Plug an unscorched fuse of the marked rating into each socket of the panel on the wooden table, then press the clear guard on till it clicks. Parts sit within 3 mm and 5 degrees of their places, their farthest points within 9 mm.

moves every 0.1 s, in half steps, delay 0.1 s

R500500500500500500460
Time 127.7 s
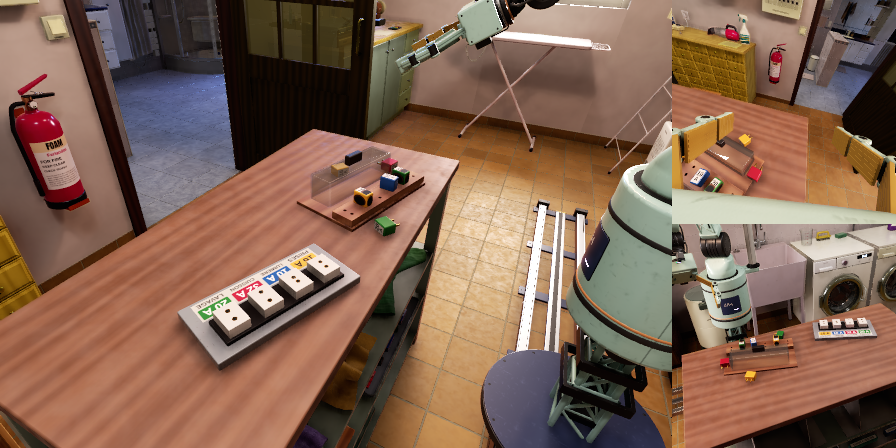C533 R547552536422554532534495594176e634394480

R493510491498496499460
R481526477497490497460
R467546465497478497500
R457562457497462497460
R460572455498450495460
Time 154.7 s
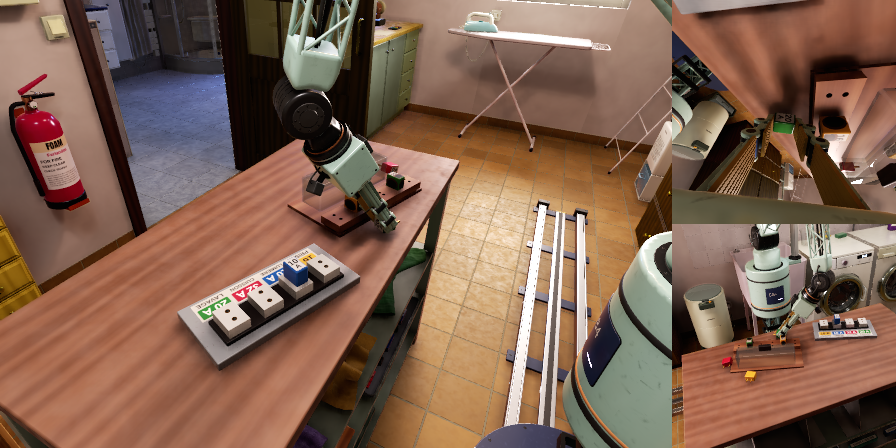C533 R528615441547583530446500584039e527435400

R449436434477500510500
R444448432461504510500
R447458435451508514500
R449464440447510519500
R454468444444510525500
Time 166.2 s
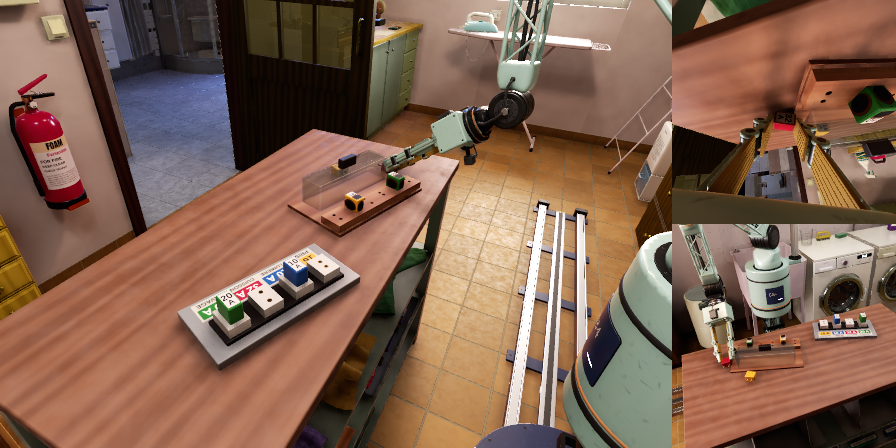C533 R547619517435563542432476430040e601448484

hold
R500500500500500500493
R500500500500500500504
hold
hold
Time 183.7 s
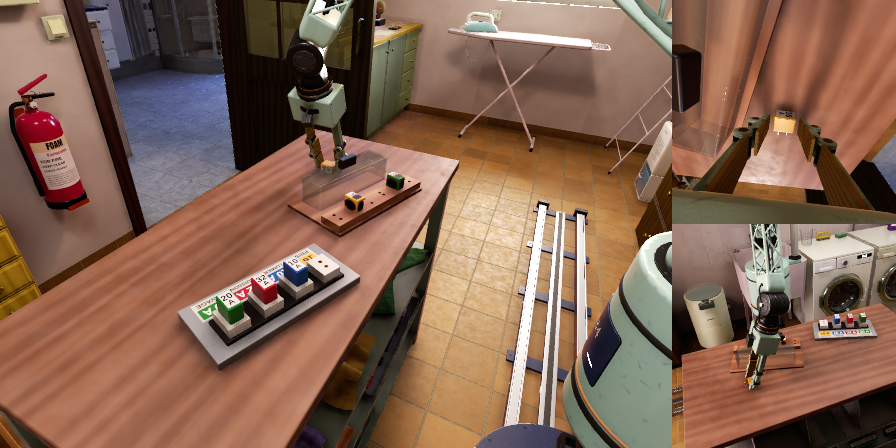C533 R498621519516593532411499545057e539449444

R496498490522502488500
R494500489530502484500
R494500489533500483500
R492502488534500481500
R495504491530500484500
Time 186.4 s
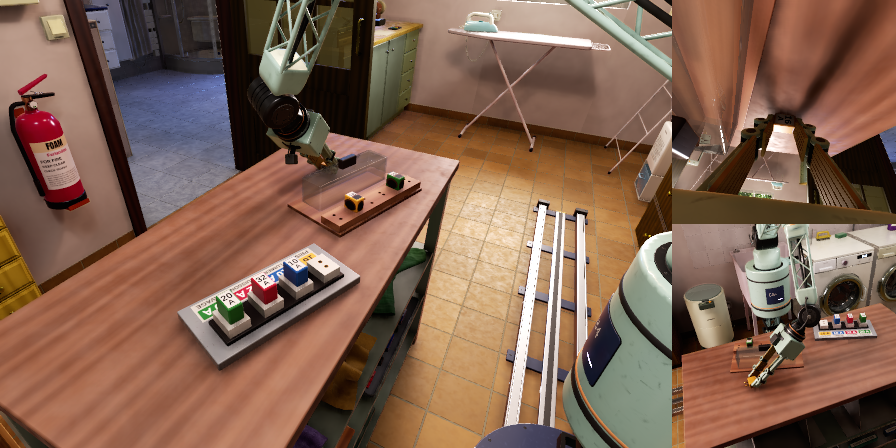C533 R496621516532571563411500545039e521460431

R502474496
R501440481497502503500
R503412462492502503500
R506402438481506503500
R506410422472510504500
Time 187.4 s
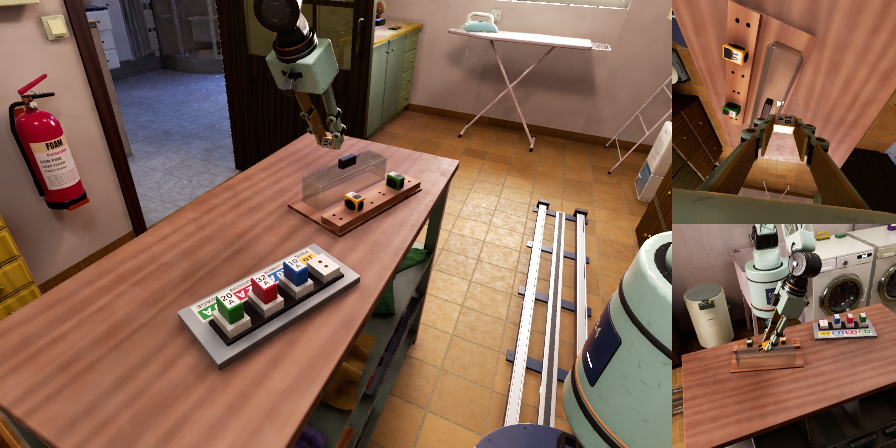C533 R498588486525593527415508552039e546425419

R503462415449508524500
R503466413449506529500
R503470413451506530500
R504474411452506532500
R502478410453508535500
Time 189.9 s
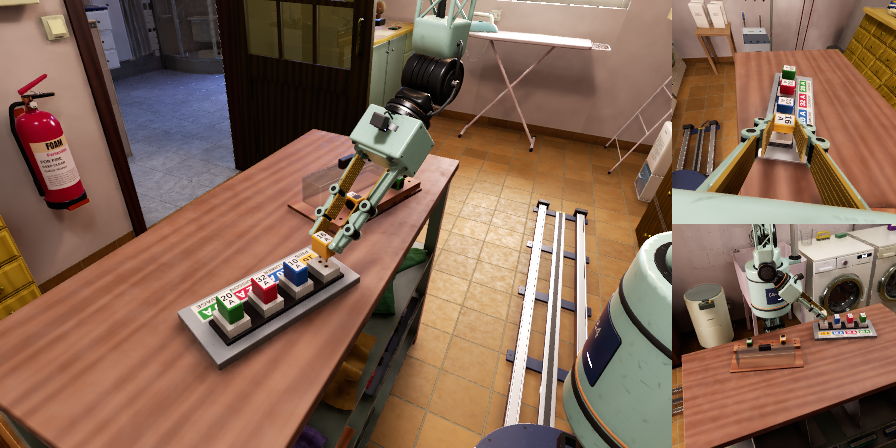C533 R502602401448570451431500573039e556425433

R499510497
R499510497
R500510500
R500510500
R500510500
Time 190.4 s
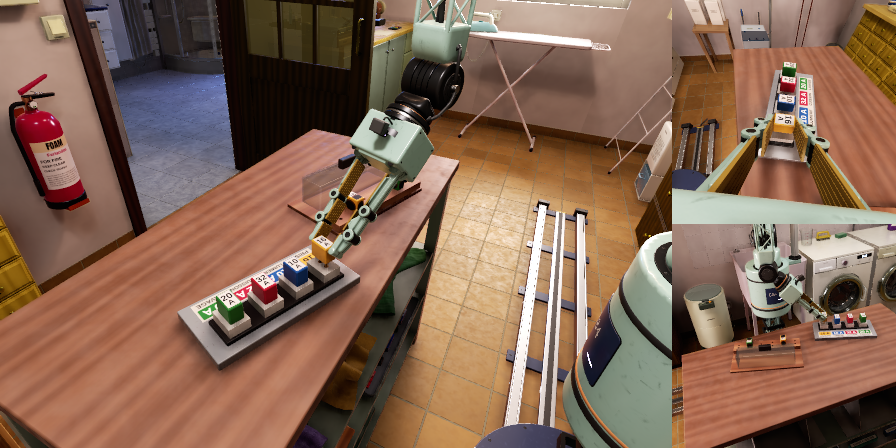C533 R502604401448571453432499573039e554427433

R500510500
R500512500
R500514500
R500514500
R501514498
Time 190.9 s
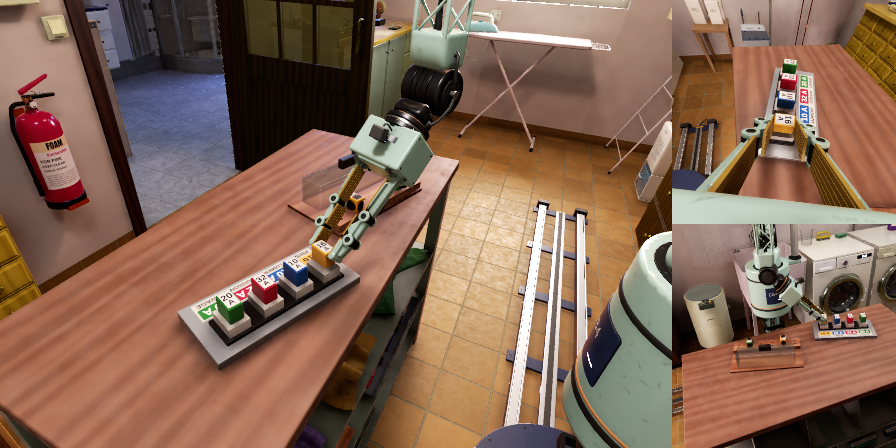C533 R502607401448571452432499573039e553429435

R500516500
R500518500
R498520499
R499520497
R499524497
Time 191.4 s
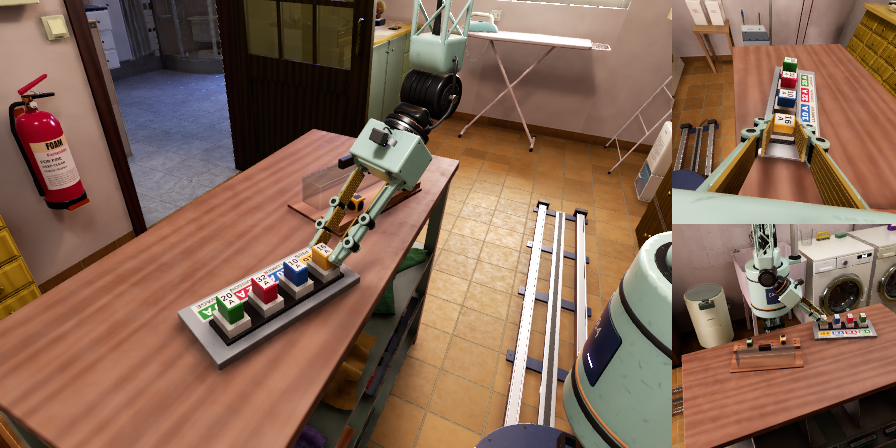C533 R502608401448570452432500573039e552431436

R498502499500500500500
hold
hold
hold
R500502500500500500500
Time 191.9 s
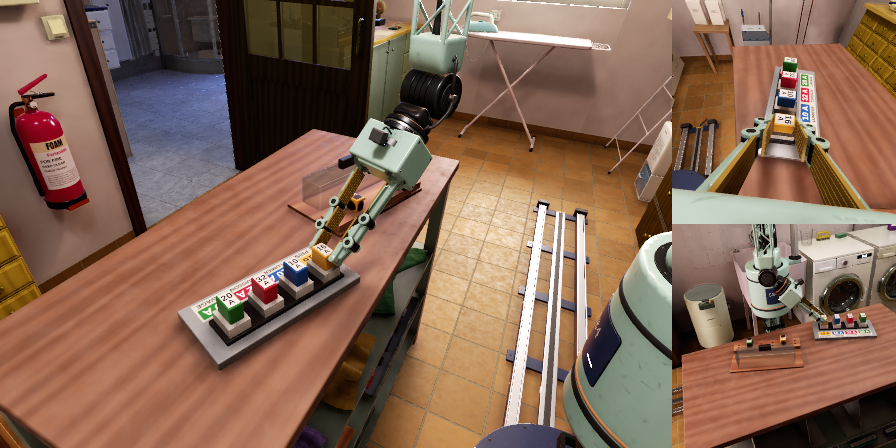C533 R502608401448570452432500573039e552431436

hold
hold
R499500497503500499500
R499496497
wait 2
R500500500500500500500
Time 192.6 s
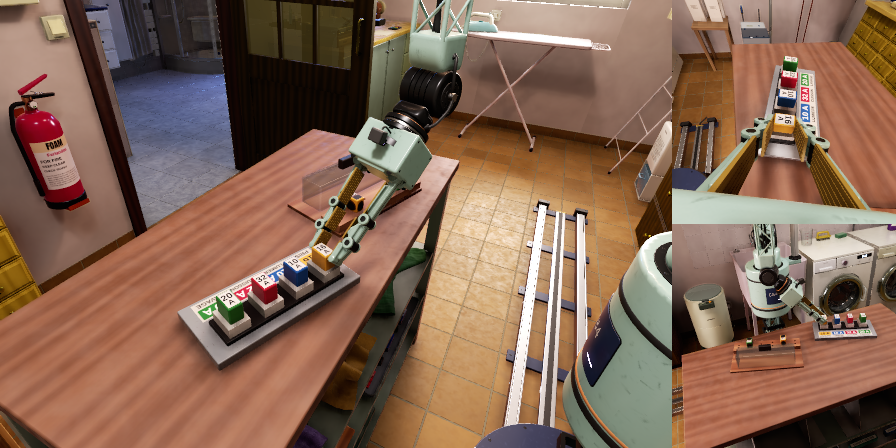C533 R502608401449572453432499573039e552430435

hold
hold
hold
hold
R500500500500500500519
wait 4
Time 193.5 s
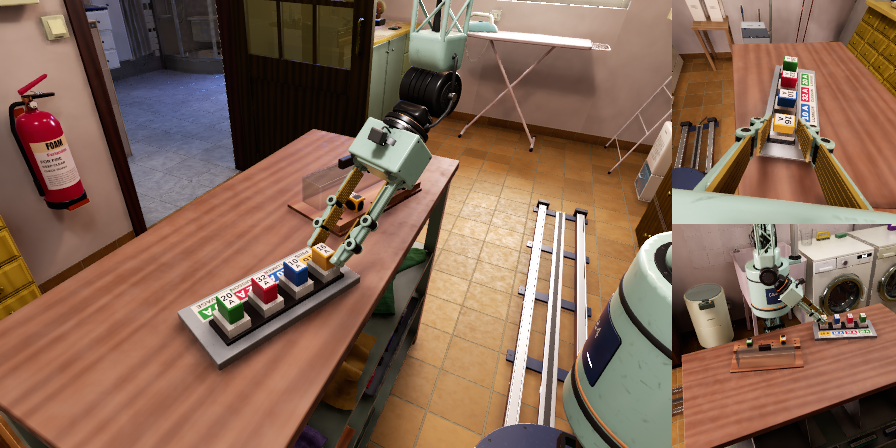C533 R502608401449572453432499573058e552430435

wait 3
R503490503499500502495
R510476508
R517456518499502502500
R521440533500504504500
R524434562500508506500
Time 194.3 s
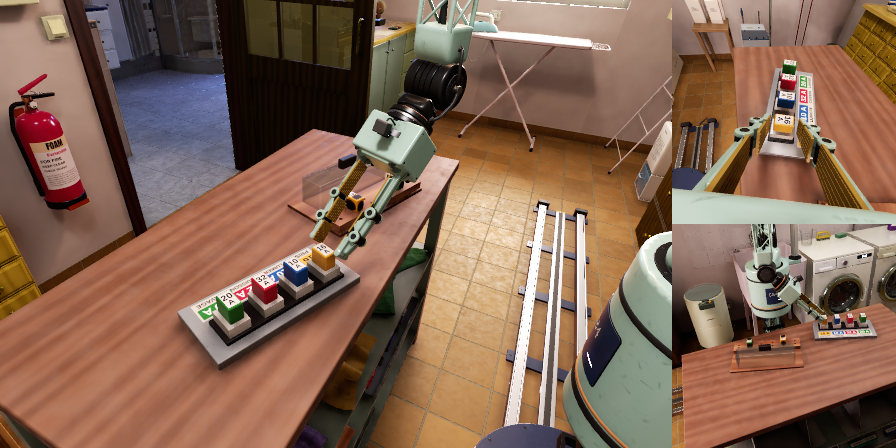C533 R504601404447571453433498574053e561423434

R526438590497510507500
R523452611492510510500
R522466619488506508500
R518478624488502508500
R518482624489500506500
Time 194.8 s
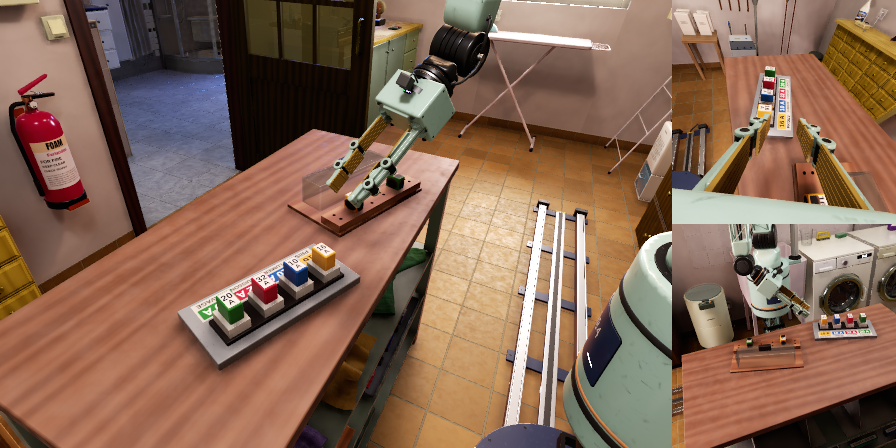C533 R510588430439565454438498579053e581420446

R519486627491496505500
R517490626494494504500
R515494627497490501500
R515496627501488498500
R513502626503488497500
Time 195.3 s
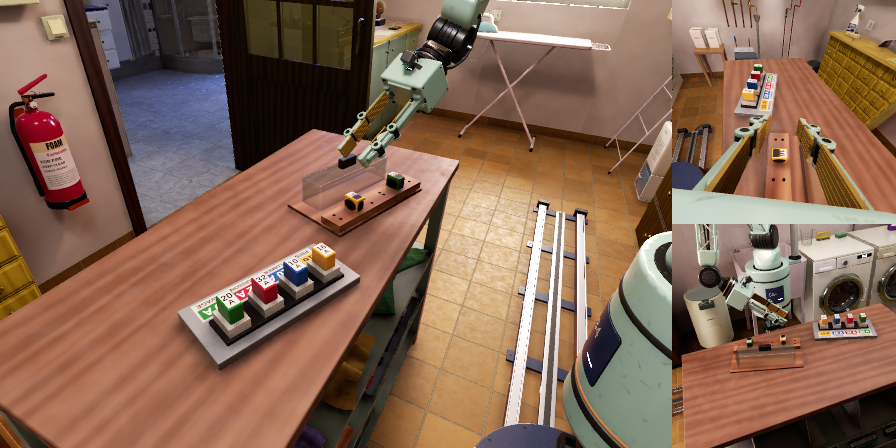C533 R515584463441560446433501574053e590429463

R513506626506490496500
R508516622508494497500
R502526611510498497500
R494532567
R490528520
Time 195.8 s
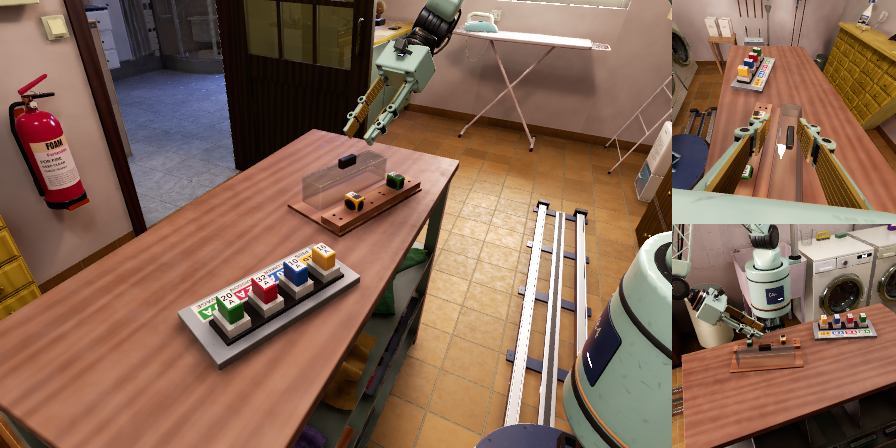C533 R518587494448564444427501568053e591441475

R491518496
hold
hold
R500500500
R498502499500500500484
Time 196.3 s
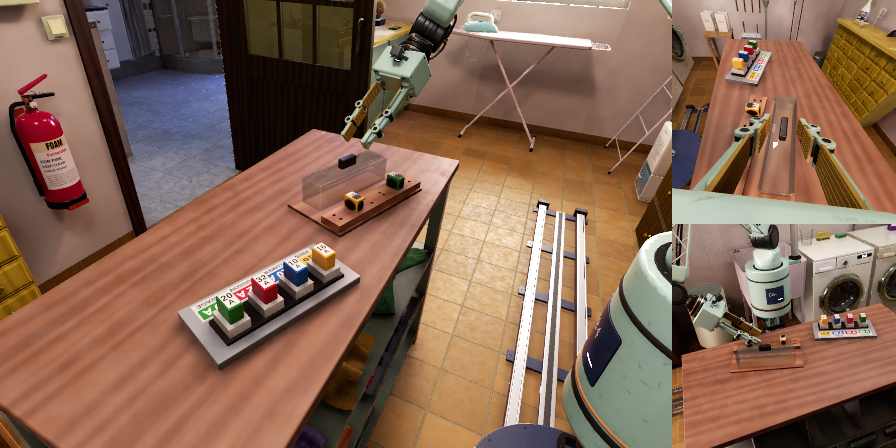C533 R517590494447565445428500569053e590442475

R493514497497500503500
R488528493494500504500
R484538487494500504500
R482538482496500505500
R483534482
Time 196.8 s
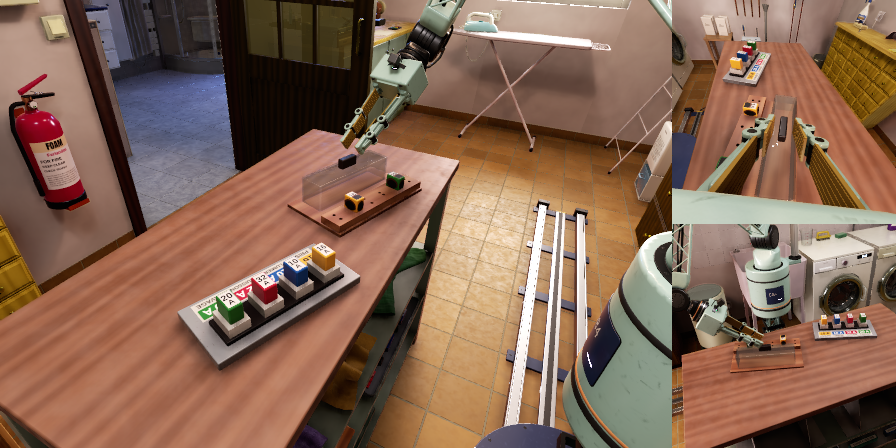C533 R514596492446561443427500569037e587448479

R486528486
R491520490
R493514495
hold
hold
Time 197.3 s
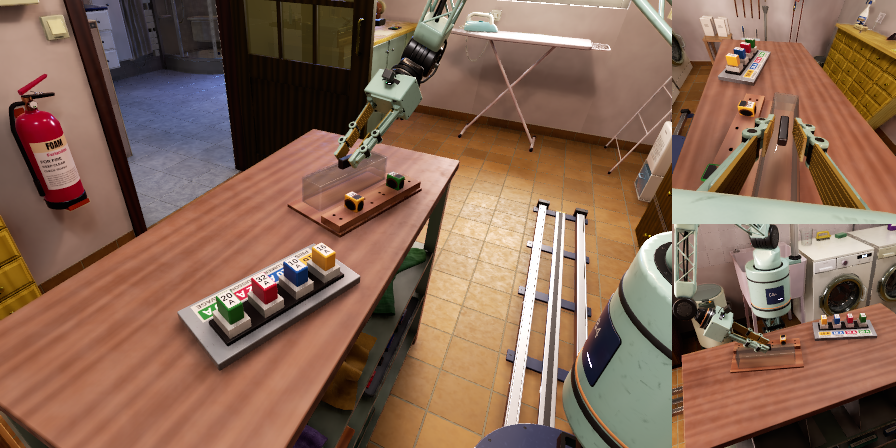C533 R511602489445560442428500569037e584452480

hold
hold
R500500500500500500474
hold
hold
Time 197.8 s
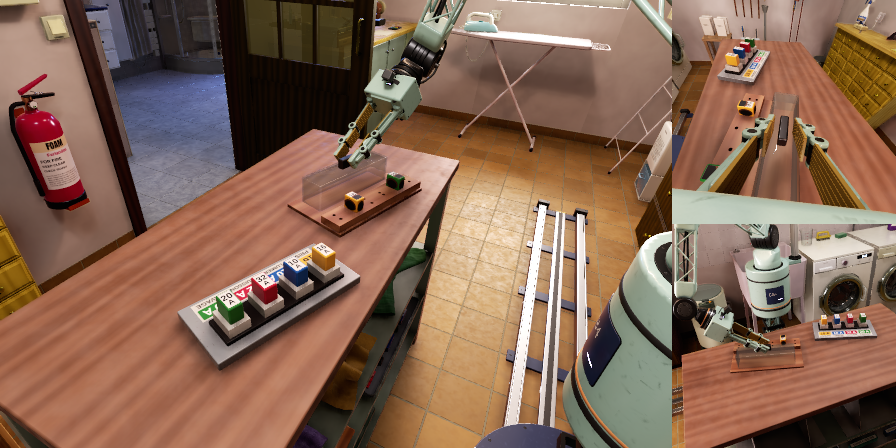C533 R511602489445561443428500569032e584451480

hold
hold
hold
hold
R500500500500500500493
hold
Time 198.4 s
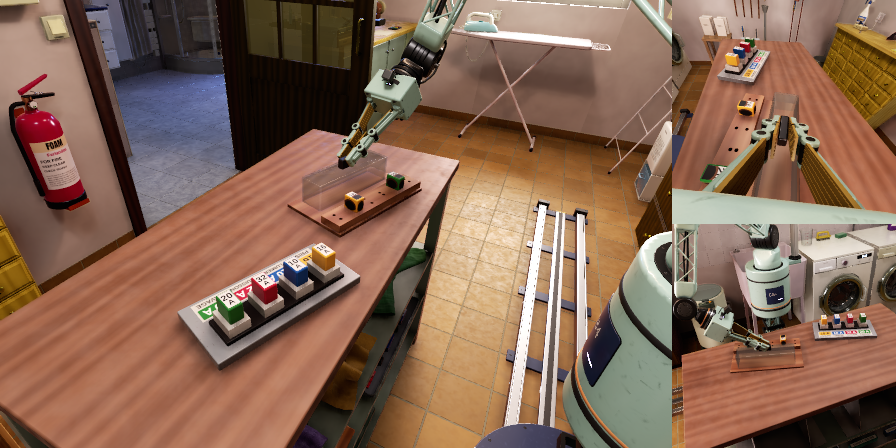C533 R511602489445560442428500569016e584451480

hold
hold
R500500500500500500504
hold
hold
R500488500
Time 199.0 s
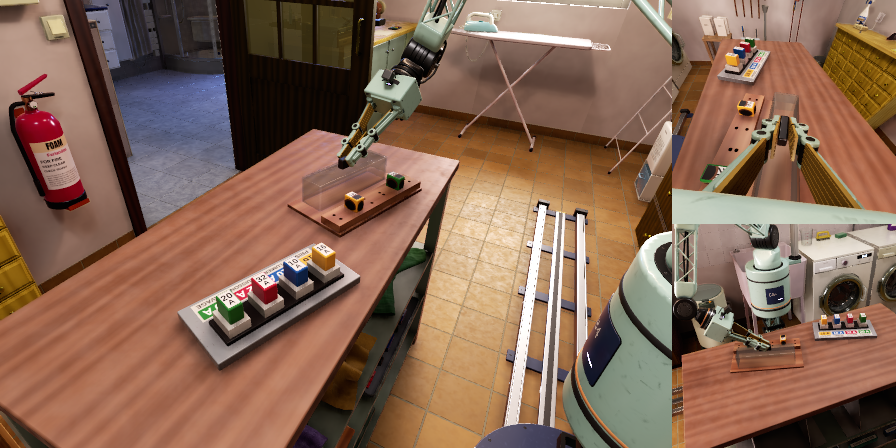C533 R511602489445561443428500569016e584451480

R498474495
R494446474502500501500
R485426446504500502500
R477428413501502503500
R471442393497504503500
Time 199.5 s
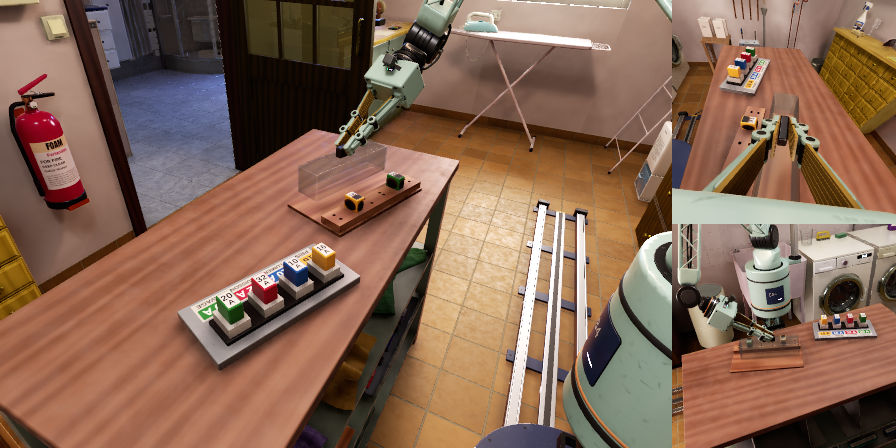C533 R508588479443561445429497570016e585437468

R468458383491506505500
R467464380490508504500
R465472380490508503500
R466476378493508501500
R466480378496506500500
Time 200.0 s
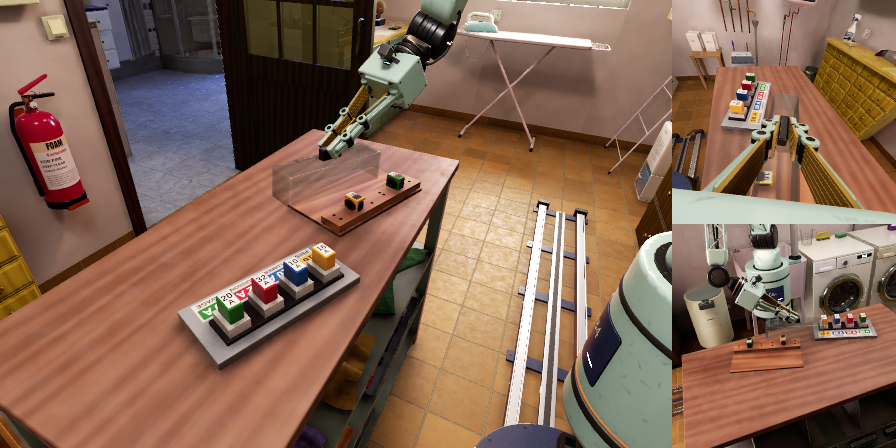C533 R499579447437557448436499577016e579423450

R467482376496504498500
R467484376499502497500
R467486376
R467488376501500498500
R464492377501498498500
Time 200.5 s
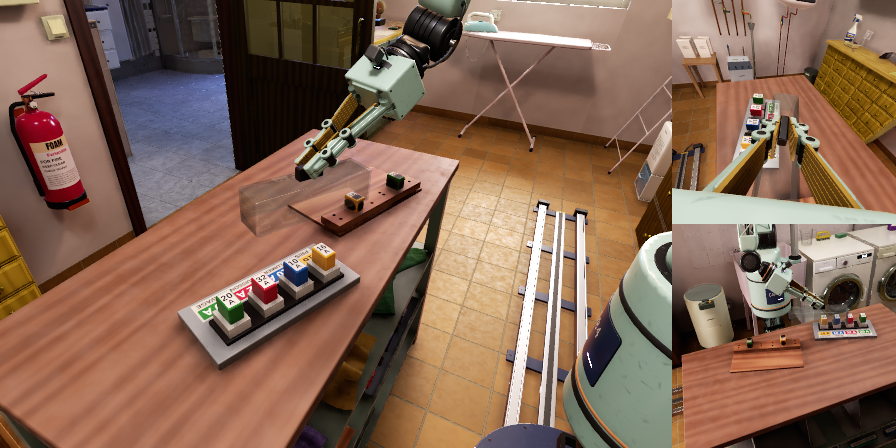C533 R490575414436559451439499579016e571413429

R466496373503494499500
R466502378503490499500
R469518390501486498500
R475530414498486499500
R485534453496490500500
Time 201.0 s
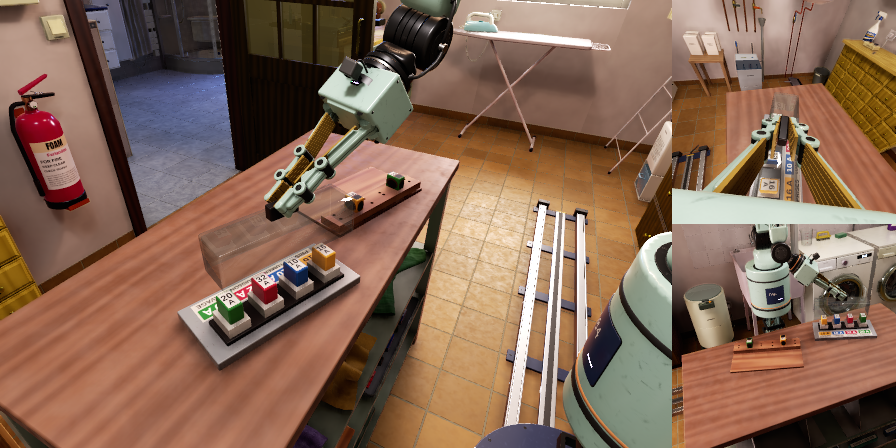C533 R482578384441562448433498574016e559412411

R495528485
R499516502
hold
hold
hold
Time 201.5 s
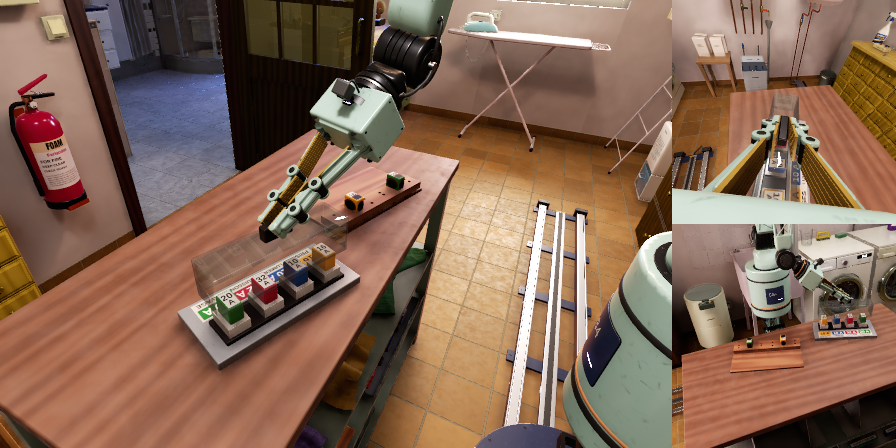C533 R481582382442561446432500573016e554416413

R500516500
R503532499501500498500
R502546501
R502550501
R499546502
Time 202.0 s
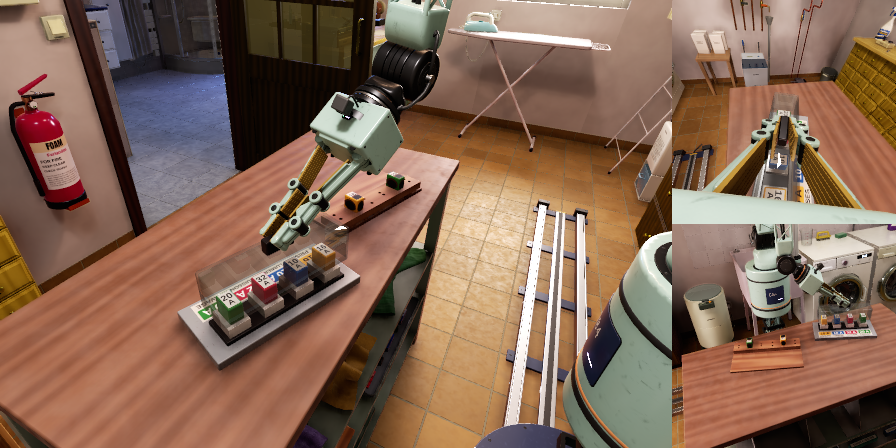C533 R482591382442561446432500573016e548423417

R500534500
R502516501
R500506500
hold
hold
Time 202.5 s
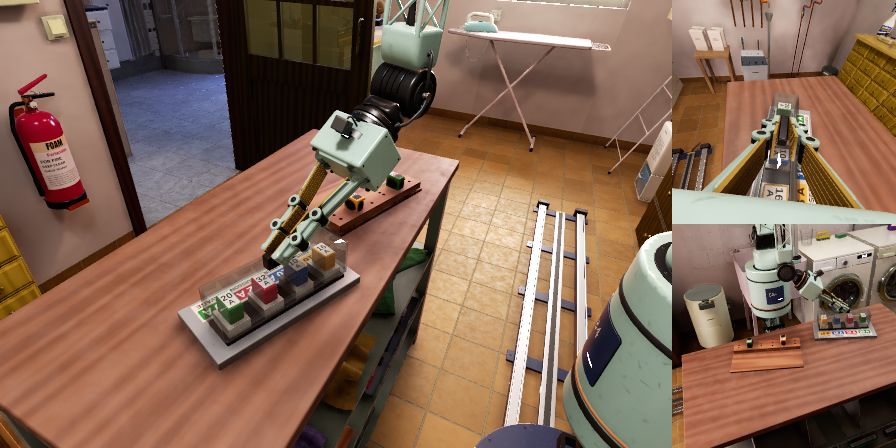C533 R481596382442561446432500573016e544427419

hold
R500502500
R500506500
R500510500
R500510500
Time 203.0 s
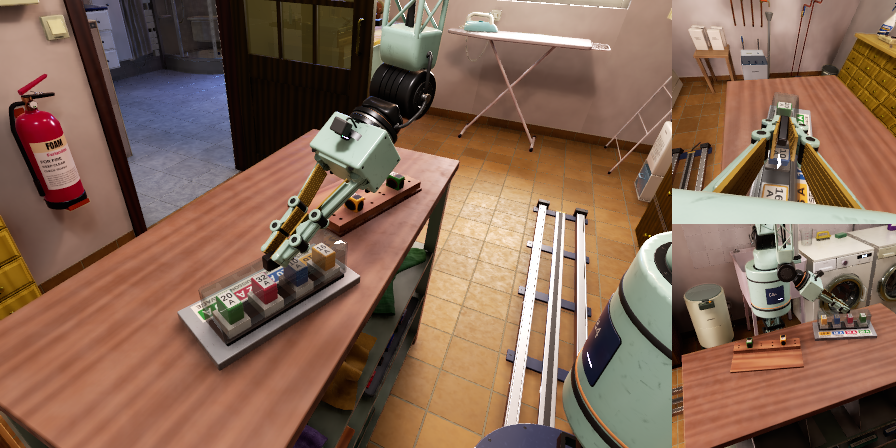C533 R481597382442562446432500573016e543428419

R500510500
R502512501
R502512501
R500510500
R500514500
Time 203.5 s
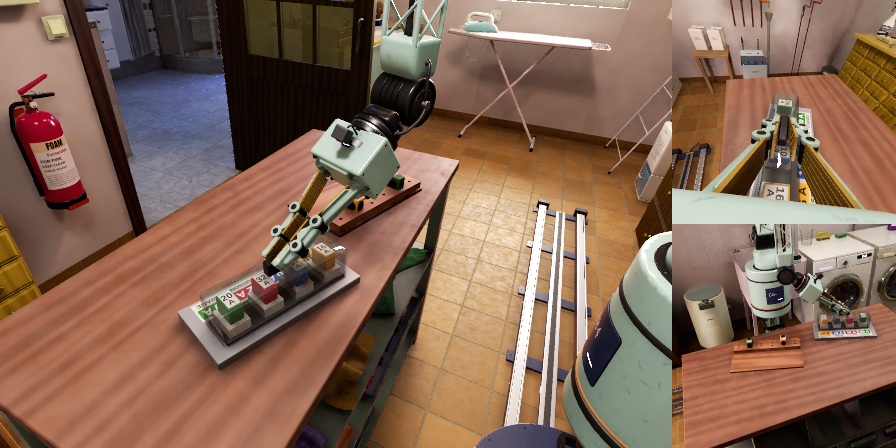C533 R482599382442561446432500573016e541430421

R500518500503500499500
R500522500
R498526499
R497500501500500500500
hold
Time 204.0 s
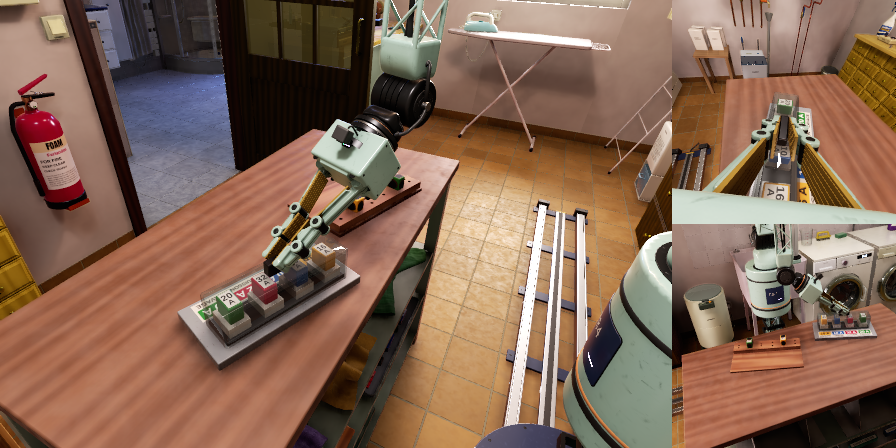C533 R482599382442561446432500573016e541430421

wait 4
R498498499503500499500
R498496499
hold
hold
R500500500500500500500
hold
hold
hold
R500500500500500500519
hold
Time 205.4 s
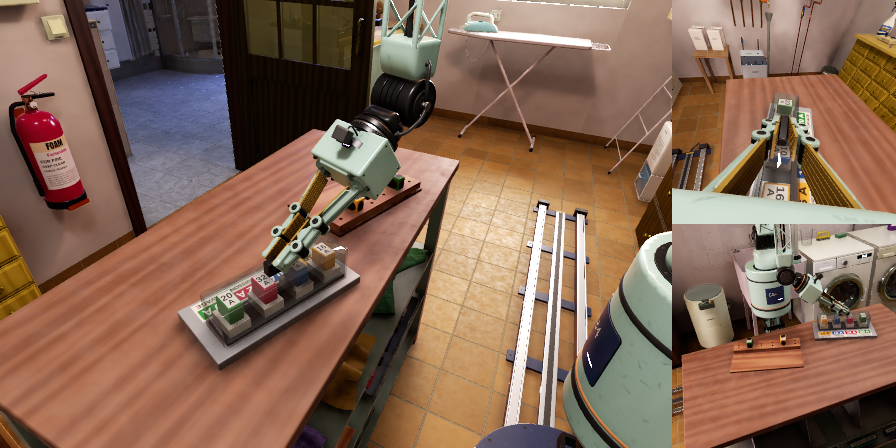C533 R482599382442561446432500573016e541430421

hold
hold
hold
hold
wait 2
R507482505503500499540
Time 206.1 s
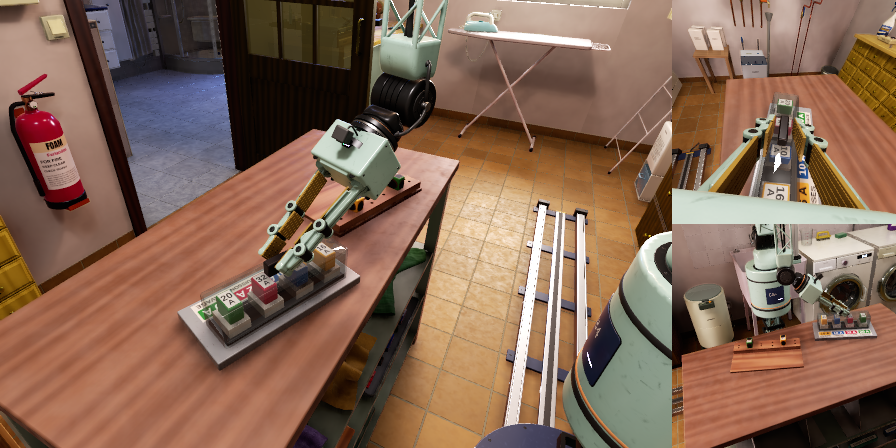C533 R482599382442561446432500573035e541430421

R514462512503500499540
R522440520500500500540
R524432525500500500535
R524426521
R520428515
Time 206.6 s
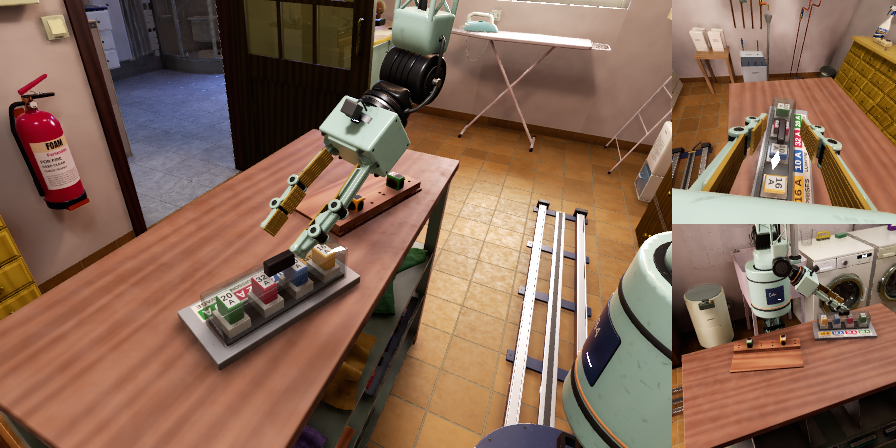C533 R487586387442561447432499573080e557416418

R511444511
R508458508
R503478503
hold
hold
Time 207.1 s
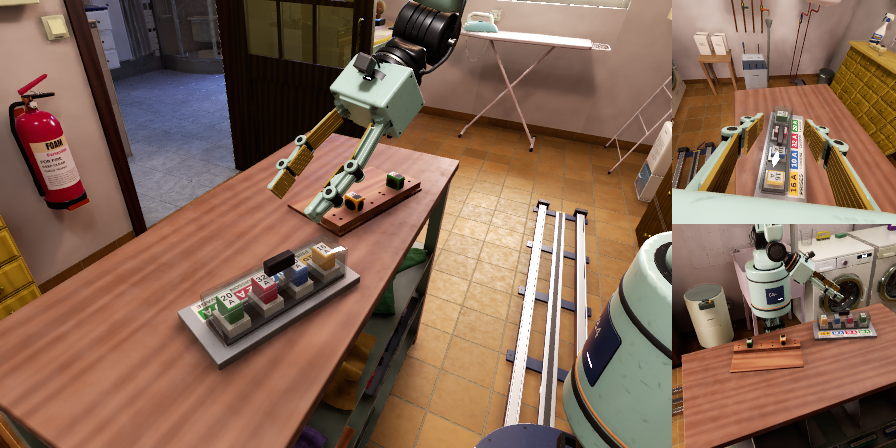C533 R489574389442562447432499573080e565409414

hold
hold
hold
hold
hold
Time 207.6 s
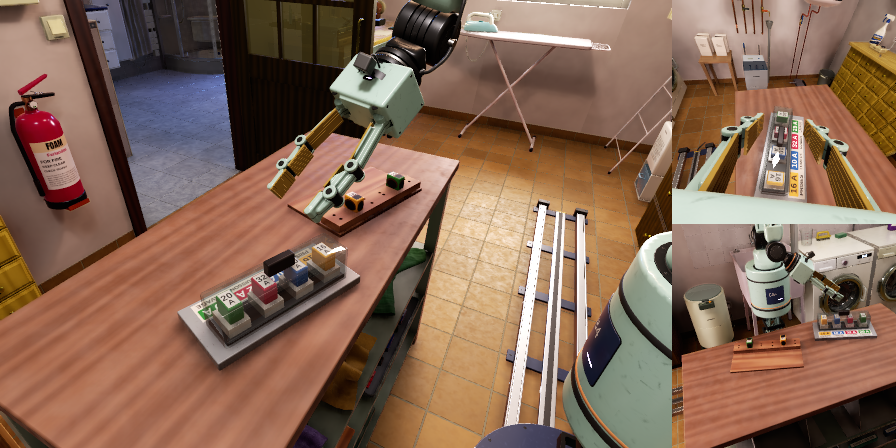C533 R489574389442561446432499573080e565409414

hold
hold
hold
hold
hold
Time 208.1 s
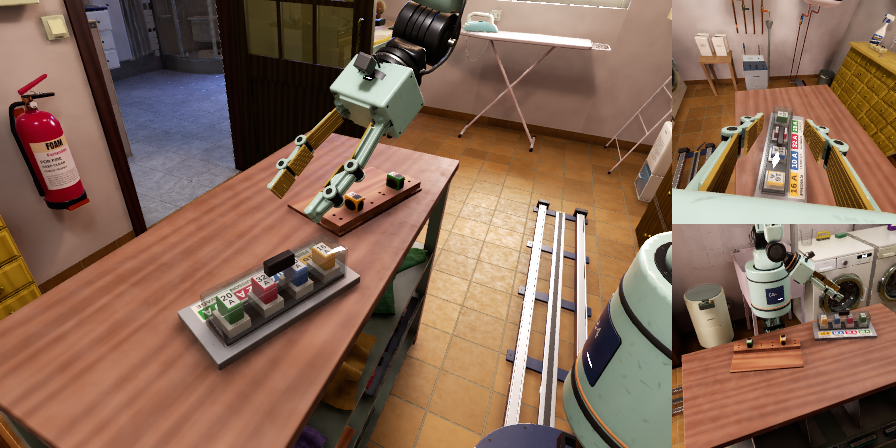C533 R489574389442561446432499573080e565409414

done
